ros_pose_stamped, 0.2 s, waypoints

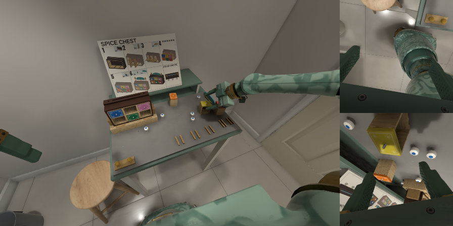R 531 -340 936, 50 44 -75, -87 23 -44, 70. L 307 274 1126, 0 0 -100, 0 -100 0, 110. Base. Head -16 48. Camera 152 -22 1346, 64 -18 -74, -27 -96 0
right_pose: {position: {x: 0.5313, y: -0.3405, z: 0.9360}, orientation: {x: -0.619, y: 0.701, z: 0.001, w: 0.354}}
right_gripper: {position: 0.0698}
left_pose: {position: {x: 0.3069, y: 0.2743, z: 1.1255}, orientation: {x: 1.000, y: 0.001, z: 0.000, w: 0.001}}
left_gripper: {position: 0.1100}
base: {forward: 0.0000, left: 0.0000, turn_left: 0.000}
head: {pan: -0.274, tilt: 0.840}

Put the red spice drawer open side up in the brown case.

right_pose: {position: {x: 0.5298, y: -0.3719, z: 0.9351}, orientation: {x: -0.617, y: 0.718, z: 0.041, w: 0.320}}
left_pose: {position: {x: 0.3070, y: 0.2747, z: 1.1253}, orientation: {x: 1.000, y: 0.002, z: 0.000, w: 0.001}}
base: {forward: 0.0000, left: 0.0002, turn_left: 0.000}
head: {pan: -0.271, tilt: 0.840}
